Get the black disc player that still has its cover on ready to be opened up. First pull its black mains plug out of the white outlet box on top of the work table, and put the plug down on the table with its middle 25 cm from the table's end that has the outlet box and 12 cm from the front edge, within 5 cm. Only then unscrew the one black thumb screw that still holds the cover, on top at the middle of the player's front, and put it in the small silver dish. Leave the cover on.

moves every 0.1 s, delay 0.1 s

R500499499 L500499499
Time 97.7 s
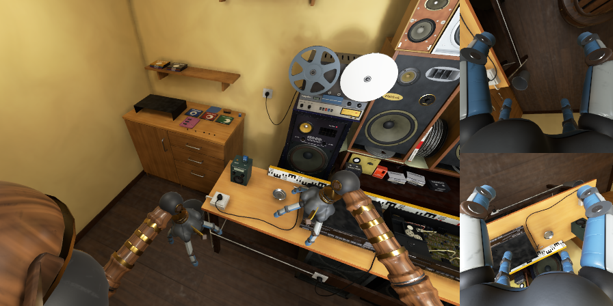C541 R580690373477595519495479598195t500390679i609500679m500609679r391500679e623649262 L466717364517598507511506401195t500610679i610500679m500390679r390500679e397663272

Ri503500499r497500499
Ri513500494r487500494
Ri523500489r477500489
Ri526500486r474500486
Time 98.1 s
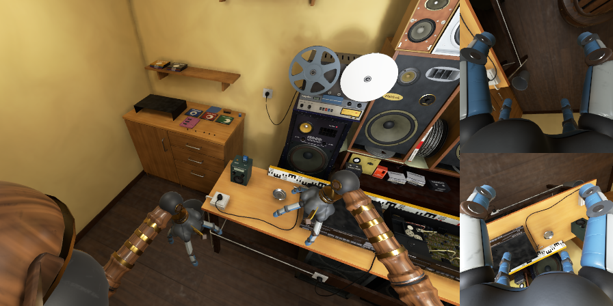C541 R579690373477595519494479598195t500390679i616500676m500609679r384500676e623649262 L466717364517598507511506401195t500610679i610500679m500390679r390500679e398663272

Ri522500486r478500486
Ri516500488r484500488
hold
hold
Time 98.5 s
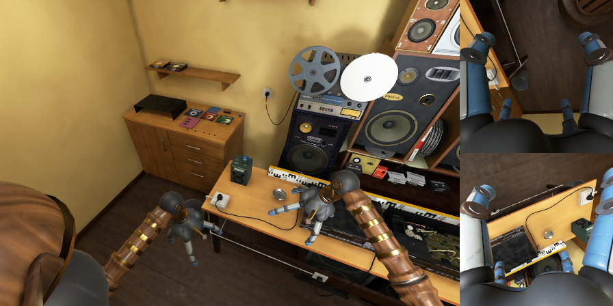C541 R580690373477595519495479598195t500390679i643500661m500609679r357500661e623649262 L466717364517598507511506401195t500610679i610500679m500390679r390500679e398663272

R502500498t500501500 L501500499500499500500t500499500i499500500m500501500r501500500
R507502498502502498500t500506500m500494500 L502501504501495499500t500494500i494500500m500506500r506500500
R513505498503504496500t500511500m500489500 L503502511502490498500t500488500i488500500m500512500r512500500
R521509498505506494500t500512500m500489500 L504504519503484496500t500489500i488500500m500512500r512500500
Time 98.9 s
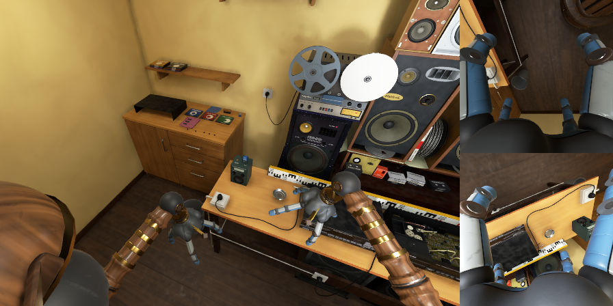C541 R582691373479596521496478597192t500394679i645500658m500606679r355500658e624649261 L466718366518598509516506401192t500606679i606500679m500394679r394500679e399664271

R528512498506508492500t500509500m500489500 L505506527504478495500t500491500i489500500m500511500r511500500
R535515498508510490500t500506500m500489500 L507508534505472494500t500494500i489500500m500511500r511500500e536516499
R540518498509511489500t500505500m500489500 L509510540506468492500t500495500i489500500m500511500r511500500e543517500
R544520498510512489500t500505500m500489500 L510512543506466491500t500495500i489500500m500511500r511500500e550517501
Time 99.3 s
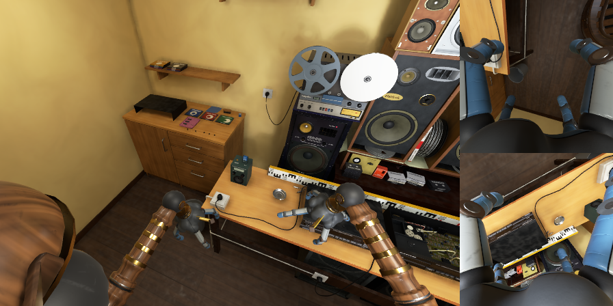C541 R595697373495595532505468595166t500406679i645500658m500592679r355500658e623653253 L469721380521595521551508414166t500594679i591500679m500409679r409500679e411669270

R546522497511512490500t500507500m500489500e492514470 L510513544505465489500t500493500i489500500m500511500r511500500e555514503
R547523497512512491500t500507500m500489500e489515469 L510513545505465487500t500492500i489500500m500511500r512500500e557511505
R547524498512511493500t500508500m500489500e486515471 L509514546505466485500t500491500i488500500m500512500r512500500e557508507
R546526498512510496500t500508500m500489500e484515474 L509516545505467482500t500491500i488500500m500512500r512500500e558505510
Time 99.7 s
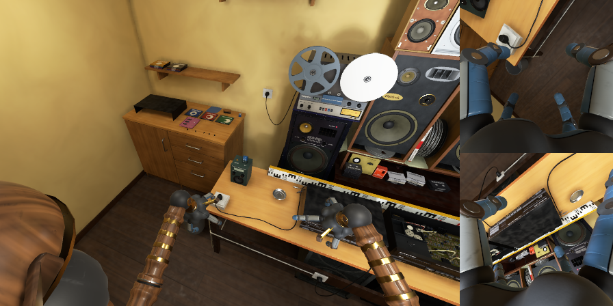C541 R616707373514588546516452586145t500414679i645500658m500579679r355500658e619660240 L473727401523590538587498451144t500586679i578500679m500422679r422500679e434676271

R545526498512509497500t500508500m500489500e483513477 L509517544505468480500t500491500i488500500m500512500r512500500
R542525498512508498500t500508500m500488500e484511481 L507516543505470480500t500491500i488500500m500512500r512500500
R539523498512507500500t500508500m500488500e487508485 L507515541505473480500t500491500i488500500m500512500r512500500
R533519498510506500500t500508500m500488500e491506490 L506514535505477482500t500491500i488500500m500512500r512500500
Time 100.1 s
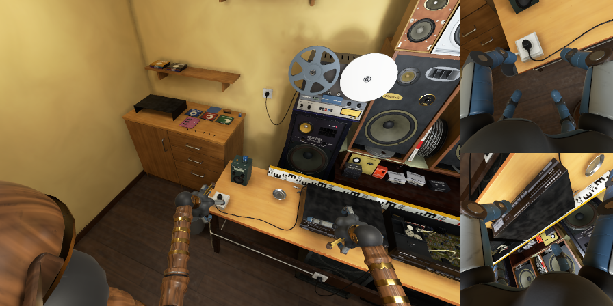C541 R637719373524577559525436572119t500425679i645500658m500564679r355500658e610667227 L478735423529578555594467498116t500573679i563500679m500437679r438500679e466676280

R527516498508505500500t500509500m500487500 L505511527504481485500t500489500i488500500m500512500r512500500
R520511498506504500500t500511500m500487500 L503508519503486490500t500488500i488500500m500512500r512500500
R513507498504503500500t500512500m500487500 L502504513502490494500t500488500i487500500m500513500r513500500
R506503498t500512500m500487500 L501502506501495497500t500488500i487500500m500513500r513500500
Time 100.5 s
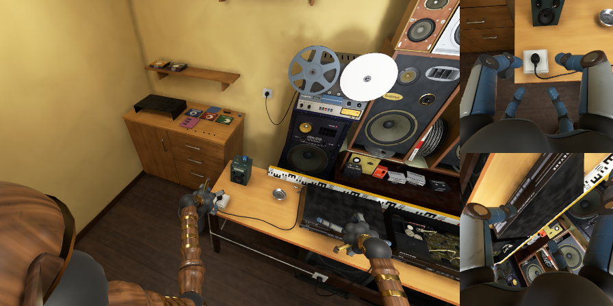C541 R647725373527571565530430565092t500438679i645500658m500549679r355500658e607668225 L480739433528571564585451517088t500559679i549500679m500451679r452500679e476673285

Rt500513500m500487500 Lt500487500i494500500m500506500r506500500
R499499499t500513500m500487500 Lt500487500i494500500m500506500r506500500
Rt500513499m500487499 Lt500487500r503500500
Rt500513499m500486499 Lt500490496i482500493m500518493r518500493
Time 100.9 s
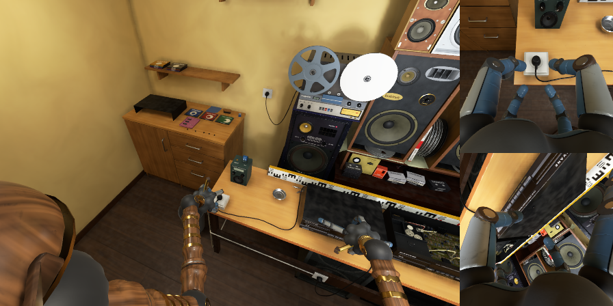C541 R647725373528571565530430564061t500454679i645500658m500534679r355500658e607668225 L480739433528571565585450518064t500544679i540500679m500460679r460500679e476673286

Rt500513500m500494500 L499499499t500498500i499500500m500501500r501500500
Rt500511500m500495500 Lt500499500
R499499499501500500500t500511500m500496500 Li508500503m500492503r492500503
Rt500506500m500498499 L499499498
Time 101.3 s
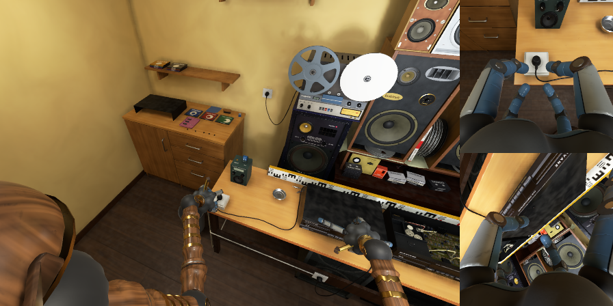C541 R647725373528571565530430564041t500467679i645500658m500527679r355500658e607668225 L480739433528571565585450518057t500540679i537500678m500463678r464500678e476673285

Rt500510495i497500502m500482491r503500502
Rt500501500i500500499m500499500r499500499 L499499498
Rt500503501i501500499r499500499
Rt500499503
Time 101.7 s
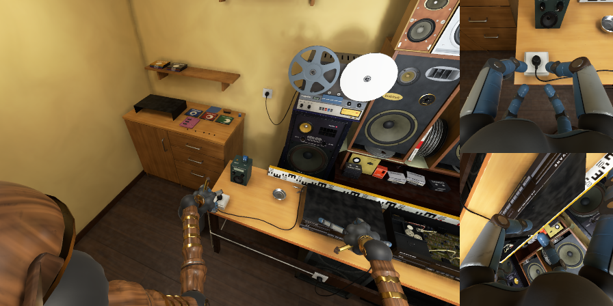C541 R647725373528571565530429564027t500473678i644500658m500520677r355500658e607668225 L480739433528571565585450518058t500539679i539500679m500461679r461500679e476673285

Rt500503501 L499499499
Rt500511494i496500503m500483491r503500503
Rt500502500i500500501m500501500r499500500
Rm500503501
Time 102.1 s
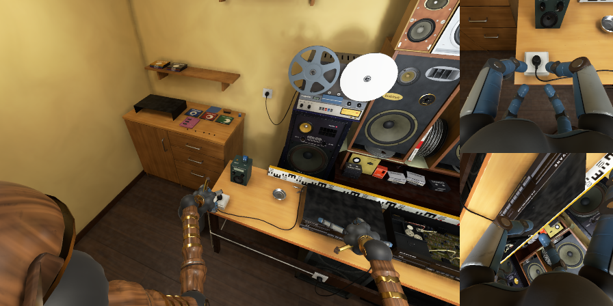C541 R647725373528571565530429564016t500480676i644500659m500516675r355500658e607668225 L480739433528571565585450518058t500539679i539500679m500461679r461500679e476673285

Re505503502 Le504504501
R500498499
R500498499e505506502 Le503508501
Re504508502 L499497499e503509501
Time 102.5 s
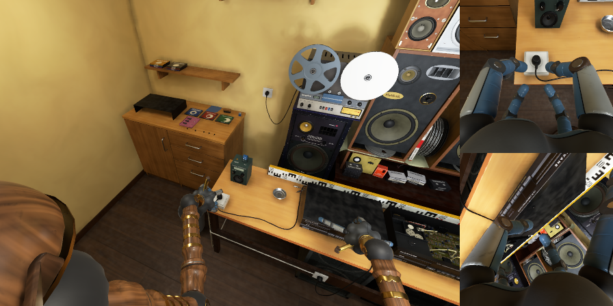C541 R648723373528571565530429564027t500477679i646500658m500523678r355500658e608668225 L480737433528571565585450518058t500539679i539500679m500461679r461500679e476673285

Re504510502 Le503511501
Re504509502 Le503510501
Re505510502 Le503511502
Re505511502 Le504513502
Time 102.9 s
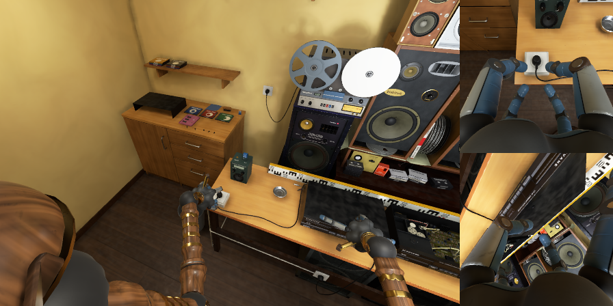C541 R648718373528571565530429564027t500477679i646500658m500524679r355500658e609667224 L479732433528571565585450518058t500539679i539500679m500461679r461500679e476673284

Re506512503 Le504514502
Re506513503 Le504515502
Re507514503 Le505516502
Re507515503 Le506516503
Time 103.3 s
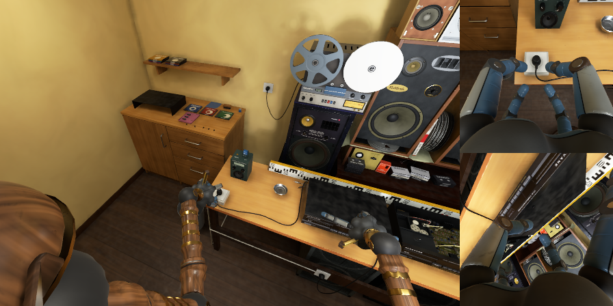C541 R648711373528571565530429564027t500477679i646500658m500524679r355500658e610666224 L480725433528571565585450518058t500539679i539500679m500461679r461500679e477672284

Re508515503 Le506517503
Re508515504 Le506518504
Re508516504 Le507518504
R499498499e509516504 Le507518505
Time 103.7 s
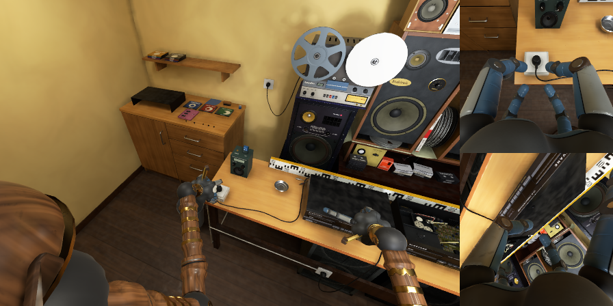C541 R647703373528571565530429564027t500477679i646500658m500524679r355500658e612665224 L480716433528571565585450518058t500539679i539500679m500461679r461500679e478672284

Re510515504 Le508518505
Re509515505 Le508517506
Re509515505 Le508517506
Re509515506 Le508517506
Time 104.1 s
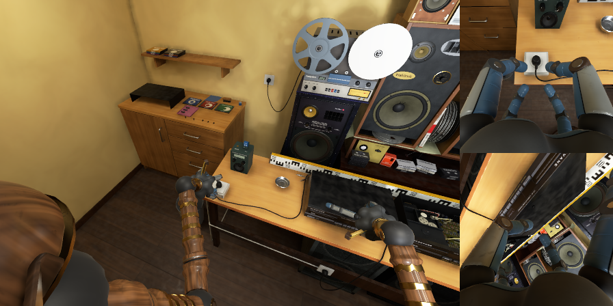C541 R647692373528571565530429564027t500477679i646500658m500524679r355500658e616664225 L479706433528571565585450518058t500539679i539500679m500461679r461500679e481672286

Re510514506 Le508517507
Re510514506 Le509516507
Re510514506 Le509516507
Re510514506 Le509516508
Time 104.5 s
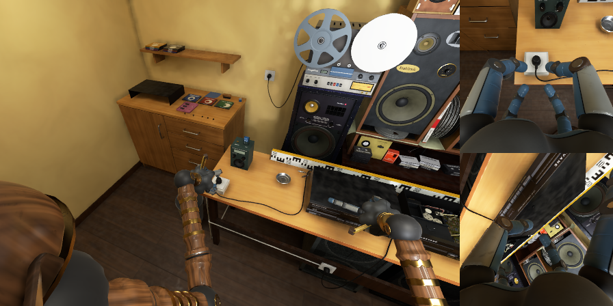C541 R647683373528571565530429564027t500477679i646500658m500524679r355500658e620661227 L480697433528571565585450518058t500539679i539500679m500461679r461500679e484670288

Re510513507 Le509516508
Re510513507 Le509515508
Re510512507 Le509515509
Re511512507 Le509515509
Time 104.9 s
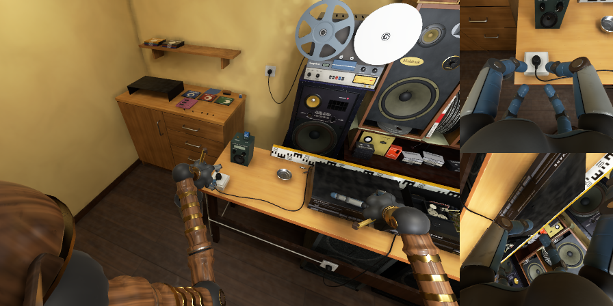C541 R647676373528571565530429564027t500477679i646500658m500524679r355500658e623658228 L480689433528571565585450518058t500539679i539500679m500461679r461500679e486668290

Re511512507 Le509515509
Re510512508 Le509514510
R499499500e510512508 Le510514510
Re510512508 Le510514510
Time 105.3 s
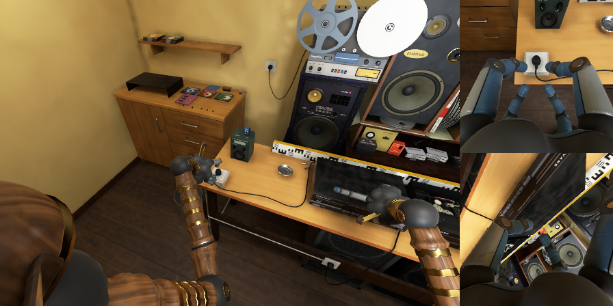C541 R647665373528571565530429564027t500477679i646500658m500524679r355500658e628656231 L480679433528571565585450518058t500539679i539500679m500461679r461500679e490666295

Re511511508 Le509514510
Re511511508 Le509513511
Re510511508 L499500500e509513511
Re510510508 Le508512511
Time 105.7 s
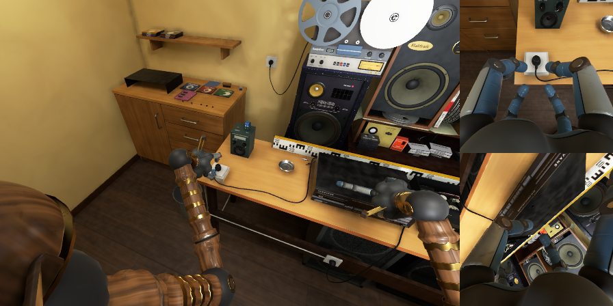C541 R647657373528571565530429564027t500477679i646500658m500524679r355500658e631652233 L479671433528571565585450518058t500539679i539500679m500461679r461500679e493663298

Re508508507 Le507510509
Re507507507 L499500499e506508507
Re506506506 Le505507507
R499500499e505505505 Le505507506
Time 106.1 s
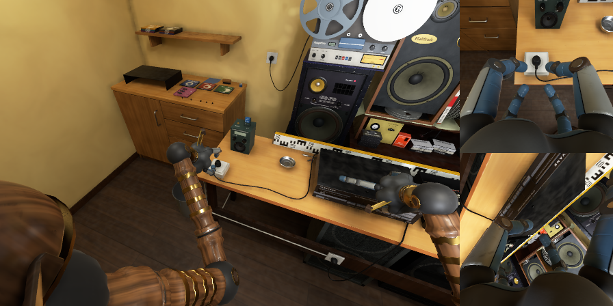C541 R647650373528571565530429564027t500477679i646500658m500524679r355500658e635649235 L479664433528571565585450518058t500539679i539500679m500461679r461500679e496661302

Re505504505 Le504506506
Re504504505 Le504505505
hold
Re502502504 Le502503503
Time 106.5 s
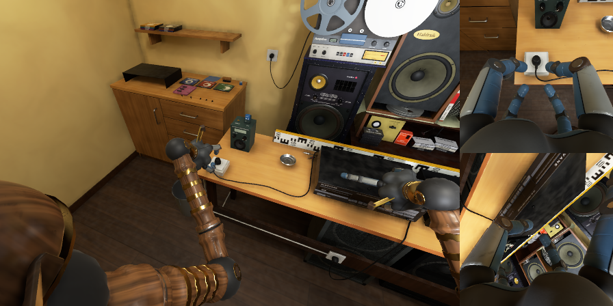C541 R647646373528571565530429564027t500477679i646500658m500524679r355500658e637647236 L479660433528571565585450518058t500539679i539500679m500461679r461500679e497660304

hold
L499501499
hold
R499500499
